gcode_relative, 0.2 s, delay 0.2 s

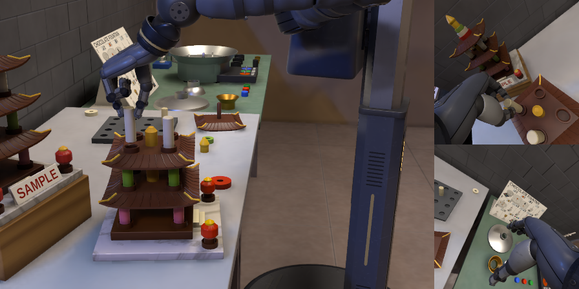R 438 -319 316, 0 0 -100, 100 5 0, 96, tips 15 -12 123, 21 106 124, 4 106 125, -13 107 122, -28 104 102. L 278 607 258, 3 -7 -100, -98 -18 -2, 7, tips 15 -30 124, 16 -60 126, 7 -45 64, -10 -41 58, -21 -41 52. Base. Camera -232 1452 540, 35 -87 -34, -93 -37 0

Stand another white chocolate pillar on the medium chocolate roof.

T2 G91 G1 X-0.1 Y0.3 Z-7.2 A0.0 B0.0 C0.0 S0.0
